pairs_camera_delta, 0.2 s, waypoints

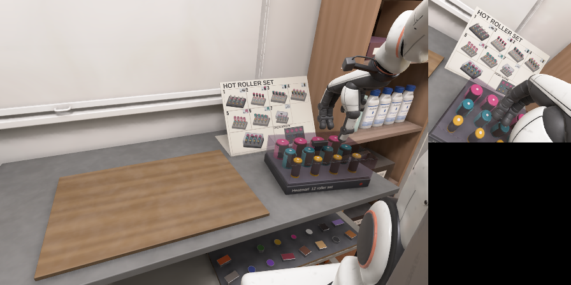R 342 -39 725, -3 88 47, -12 -47 87, 60, tips 21 26 177, 34 107 178, 9 107 178, -14 57 94, -30 55 85. Base. Camera 540, 2 -88 -47

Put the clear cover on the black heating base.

done
